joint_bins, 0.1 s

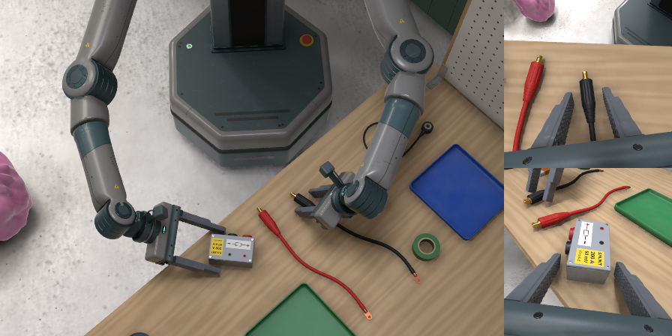R joints 73 24 -62 44 -64 71 -74, 832 -114 21, 13 81 -57, 99 -16 0, 88. L joints 85 17 -84 44 -67 96 -100, 727 105 20, -32 -39 -87, -78 63 0, 48. Torso joints 567. Camera 1385 -49 1739, -40 2 -92, 5 100 -1

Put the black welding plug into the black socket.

128 128 128 127 128 129 128 95 128 127 128 127 128 128 127 15 128
